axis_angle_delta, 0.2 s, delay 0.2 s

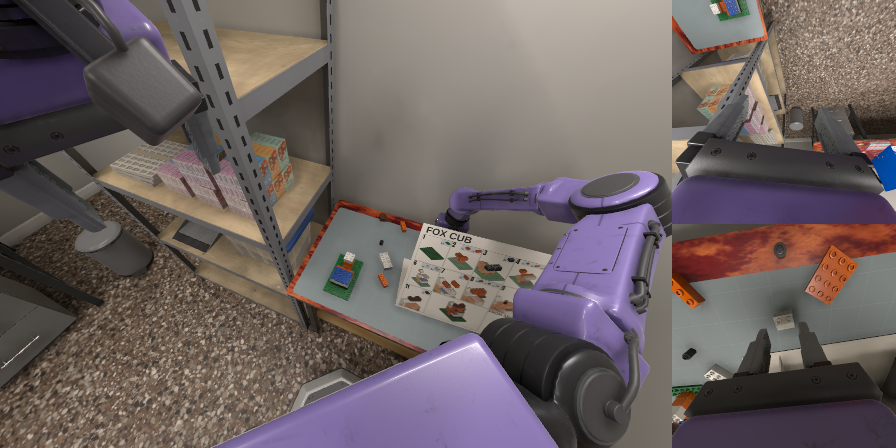R 433 -551 69, 0 0 -100, -64 -77 0, 41. L 328 78 621, 26 14 -96, -45 89 1, 94. Base. Camera 122 -27 756, 59 -21 -78, -34 -94 0

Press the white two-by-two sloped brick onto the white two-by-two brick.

right position: 0.0 0.0 -2.2; rotation: 0.05 -0.22 0.97 1.6
left position: 0.0 0.0 0.0
base: 0.0 0.0 0.0
